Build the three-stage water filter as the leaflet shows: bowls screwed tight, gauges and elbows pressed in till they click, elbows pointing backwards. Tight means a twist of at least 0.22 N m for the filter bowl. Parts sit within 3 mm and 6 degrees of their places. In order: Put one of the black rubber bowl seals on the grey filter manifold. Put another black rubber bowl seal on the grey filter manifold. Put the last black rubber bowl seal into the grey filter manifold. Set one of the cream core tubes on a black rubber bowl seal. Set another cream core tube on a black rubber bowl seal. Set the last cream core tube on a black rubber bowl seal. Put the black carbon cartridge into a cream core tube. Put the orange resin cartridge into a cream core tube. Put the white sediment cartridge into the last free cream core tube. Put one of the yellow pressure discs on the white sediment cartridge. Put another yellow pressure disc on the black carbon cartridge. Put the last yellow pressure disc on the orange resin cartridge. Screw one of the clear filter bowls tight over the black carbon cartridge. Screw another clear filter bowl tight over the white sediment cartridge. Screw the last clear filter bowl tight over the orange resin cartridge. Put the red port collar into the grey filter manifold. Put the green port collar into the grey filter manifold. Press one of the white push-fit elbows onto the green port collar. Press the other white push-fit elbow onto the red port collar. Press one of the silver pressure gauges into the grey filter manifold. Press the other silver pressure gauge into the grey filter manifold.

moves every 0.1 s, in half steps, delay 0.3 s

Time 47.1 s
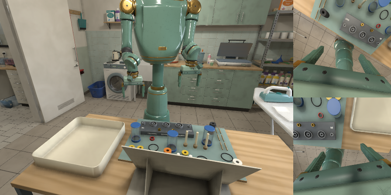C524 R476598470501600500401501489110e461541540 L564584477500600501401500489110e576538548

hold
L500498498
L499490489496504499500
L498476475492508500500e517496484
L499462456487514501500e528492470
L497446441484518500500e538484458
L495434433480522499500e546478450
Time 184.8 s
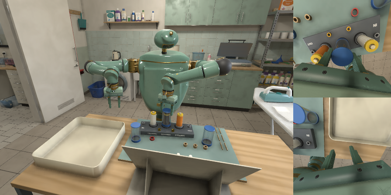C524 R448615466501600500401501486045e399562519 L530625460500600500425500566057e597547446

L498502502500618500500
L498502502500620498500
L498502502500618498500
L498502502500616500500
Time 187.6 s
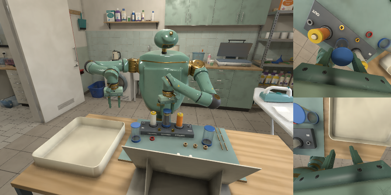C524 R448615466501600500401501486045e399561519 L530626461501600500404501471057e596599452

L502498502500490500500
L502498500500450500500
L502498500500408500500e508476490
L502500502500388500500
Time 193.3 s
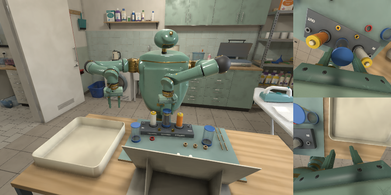C524 R448615466501600500401501486045e399561519 L530626461500600500400500502058e595544447

L498502502500618500500
L498500502500618500500
L498500502500618500500e509544496
L498500502500618498500
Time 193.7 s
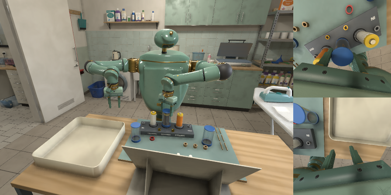C524 R448615466501600500401501486045e399561519 L530626460500600500438500578058e598552445

L497500503500618498500
L497500503500618500500
L497500503502618500500
L497500503502618498500e504544501
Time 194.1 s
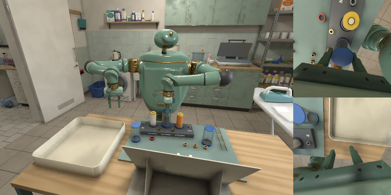C524 R448616466501600500401501486045e399562519 L530626460500600500521500598058e600561445

L497500503500618498500
L499500504500618498500
L499500504500618498500
L499500504500616498500
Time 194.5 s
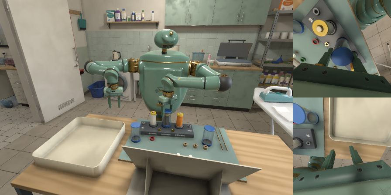C524 R448615466501600500401501486045e399561519 L530626460500600500589500546058e601569445

L499500504500616498500e494544507
L499500504498618500500
L502500502498618500500
L502500502500616500500
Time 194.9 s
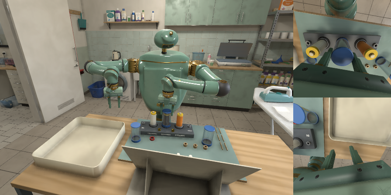C524 R448616466501600500401501486045e399561519 L530626460500600500592500461058e601577446

L502500502500618498500e492542510
L502500502498618498500
L502500500498616500500
L500500500500616500500
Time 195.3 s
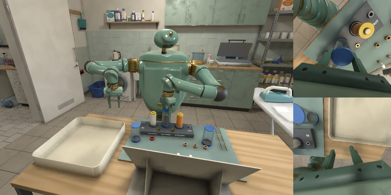C524 R448616466501600500401501486045e399561519 L530627461500600500529500404058e600585447

L500500500500614500500e489542514
L500500498498604500500
L500500498498588500500
L500502498500554502500
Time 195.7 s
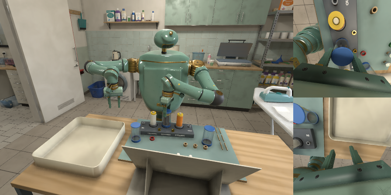C524 R448615466501600500401501486045e399561519 L530627461500600500444501417058e598593450

hold
L500500500500504500500
L500500500498502500497
L500500500498502500513
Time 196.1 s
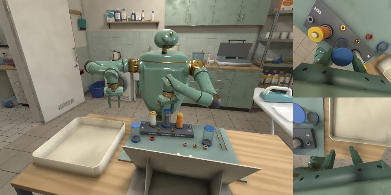C524 R448615466501600500401501486045e399562519 L530627461500600500406500465058e596599452

hold
hold
L500500502
L500500502500494500500
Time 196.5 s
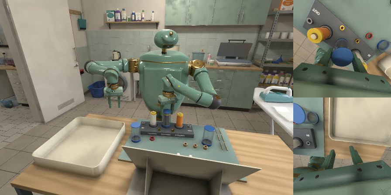C524 R448615466501600500401501486045e399562519 L530627461500600500406500467071e596600452

L500498500502466500500
L502496500502442500500
L502496502500456500500
L500498502
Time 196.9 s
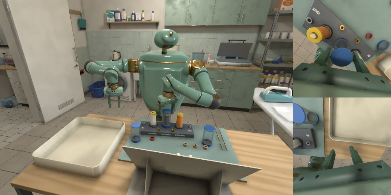C524 R448615466501600500401501486045e399562519 L530627461500600500406500466070e596600452

hold
hold
L502498500500500500496
hold
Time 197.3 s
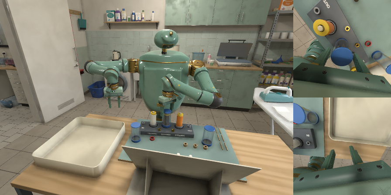C524 R448615466501600500401501486045e399562519 L530627461500600500420500441070e597596451

hold
L500500500
hold
L500500502500500500496
hold
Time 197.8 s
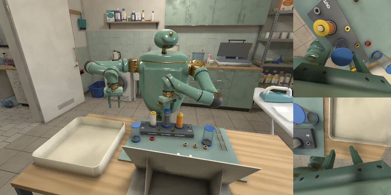C524 R448615466501600500401501486045e399562519 L530626461500600500420500441070e597596451

L500498500500500500496
L500498500
L500498500500500500496
hold
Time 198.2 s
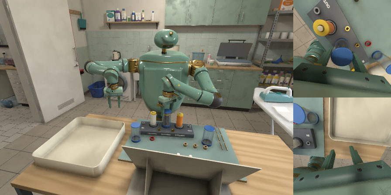C524 R448615466501600500401501486045e399562519 L530627461500600500420500441062e597596451

hold
L500500500500506500500e499510506
L500500500500530500496
L500502500500552500500
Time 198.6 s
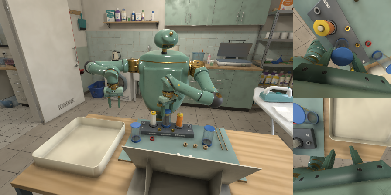C524 R448615466501600500401501486045e399562519 L530627461500600500420500441057e597596451

L500502500500542500500
L500502500498518500500
hold
L500502500500504500500
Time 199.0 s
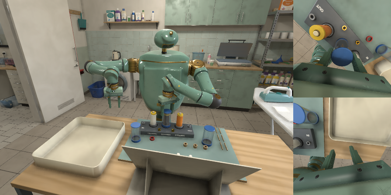C524 R448615466501600500401501486045e399561519 L530627461500600501410500456058e596598452

hold
hold
R510490492500476500527 L500502500500502500513
R520482484500450500500 L500498500
R528490476502426502500 L500472502
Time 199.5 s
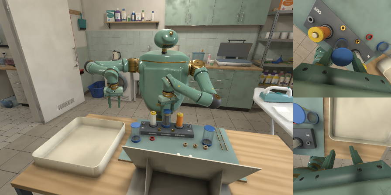C524 R448615466501600500401501486045e399561519 L530627461500600500407500463057e596599452

R535504473502408502500 L502442502500498500500
R538510470500400502500 L506416499500486500500
R540510468500398500500 L511406496500468500500
R540510470500398500500 L520424492502438500500e522412483
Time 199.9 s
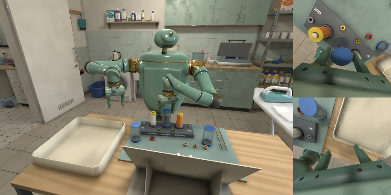C524 R451613463501600501411501454072e401562514 L530624461500600500407500464070e596597451

R540510470500396502500 L529452488502410500500e536434494
R540510468500396502500e537538455 L532478485500400502500
R540510468500398502500e538540459 L532490485500398502500
R538512470500400502500e539538462 L532498485502398500500
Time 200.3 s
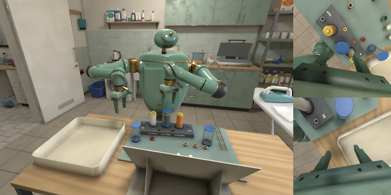C524 R459616456501600501468501405072e407567504 L532607459500600500419500441070e598577445

R538510470500398502500e541538464 L532502485500398500500
R540510470500396502500e544540467 L534508485500398500500
R540510470500398500500e546538469 L534508485500398502500
R540510470500398500500e550540470 L532508485500398502500
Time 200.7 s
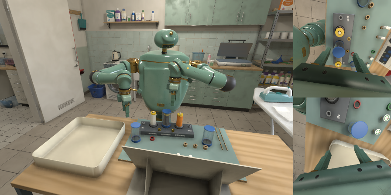C524 R468618449500600501543501410072e415575495 L539604456500600500483500401070e608567446

R537510471500400502500e551540473 L532510485500398500500
R530508476500416502500e544530479 L532510485500400500500
R522506483500438502500e528510486 L532508485500398500500
R512502490500466500500e512498492 L532508487500398500500
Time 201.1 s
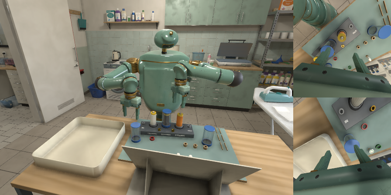C524 R475620443500600501591500457072e425584488 L545606453500600500549500413070e618562449

R505500497e502498498 L532508487500398500500
R500498500498498500500 L532510485500398500500
L532508485498398500500
L532508485500398500500
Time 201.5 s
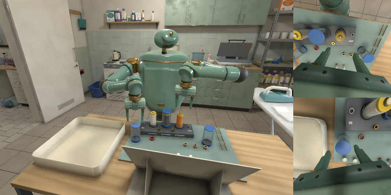C524 R481622438499600501599501514072e432587484 L553608449500600500598500481070e625557453

L532510485500398500500
L532510485500398500500
L532508487500398500500
L530508484498400500500
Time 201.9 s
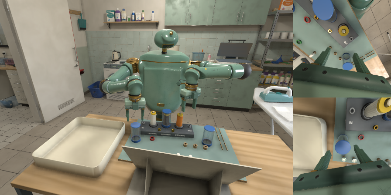C524 R481622438499600500599501515072e431587485 L559610446500600500589500546070e632554457

L530510484498400500500
L532510485500398500500
L532508485500400500500
L525506487500418500500
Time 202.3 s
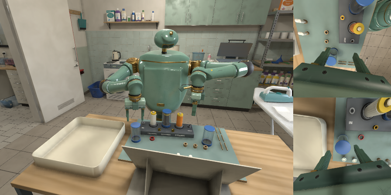C524 R481622438499600500599501515072e431587485 L567613442500600500522500598070e637551461

L518506492500438500500
L509502496500466500500
L504500501500488500500
hold
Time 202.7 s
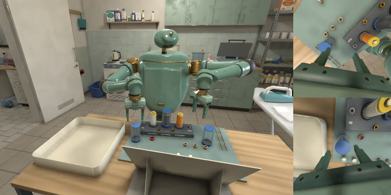C524 R481622438499600500599501515072e431587485 L574615438500600500452500588070e640550465

hold
R503516497 L500498500
R504534493
R503548495
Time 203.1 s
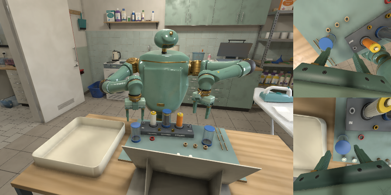C524 R481622438499600500599501515072e431587485 L575615438500600500439500579070e641550465

R500550498
R500540502
R500526502
R500514500
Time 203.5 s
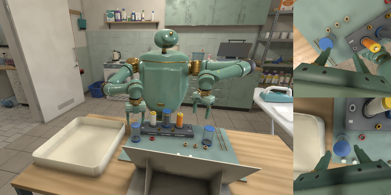C524 R482628436499600500599501515072e433592485 L575615438500600500439500579070e641550465

hold
hold
hold
hold
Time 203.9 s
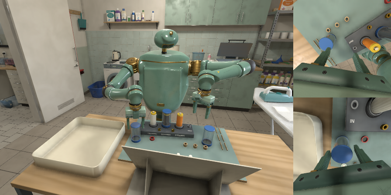C524 R482634436500600500599500514072e435597487 L575615438500600500439500579070e641550465

R500498502500500500480
hold
hold
hold
R502496500
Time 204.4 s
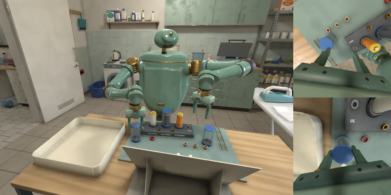C524 R482635436500600500599500514057e434597487 L575615438500600500439500580070e641550465

R502476502
R503450505500496500500
R511428513500484500500
R522414521500472500500
R533412534502456500500
R543420545502442500500e500430482
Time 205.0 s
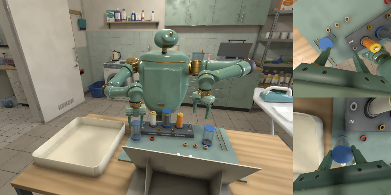C524 R482630437499600500599501516057e433593486 L575615438500600500439500580070e641550465

R550432552502434500500e502430484
R555436557502426500500e507428485
R556438560502424500500e513432487
R558440562502424500500e522438486
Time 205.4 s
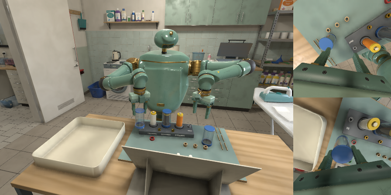C524 R489612443499600499589501545057e432579482 L575615438500600500439500580070e641550465

R558444562502422500500e530440486
R556452560502424500500e532454487
R541488544502446498500e525490489
R523520524500470498500e516526491
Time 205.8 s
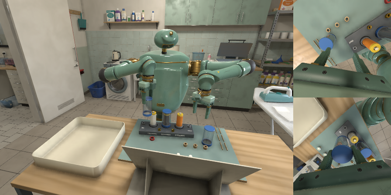C524 R500599456499600499552501586057e435564479 L575615438500600500439500580070e641550465

R508522510500488500500e507524495
R502508502500496500500e502508498
R502500502
hold
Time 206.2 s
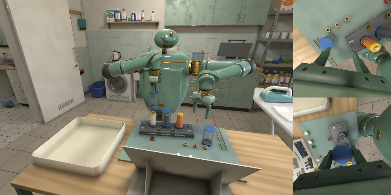C524 R509596465500600499514501599057e441561476 L575615438500600500439500580070e641550465

R500502500
R498518498
R498536498
R500556500
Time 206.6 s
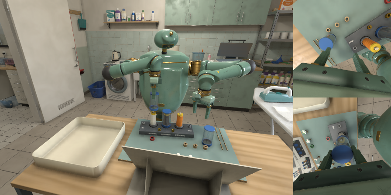C524 R509597466500600499512501599057e441562476 L575615438500600500439500580070e641550465

R500570500
R498576500
R498576502
R500562502
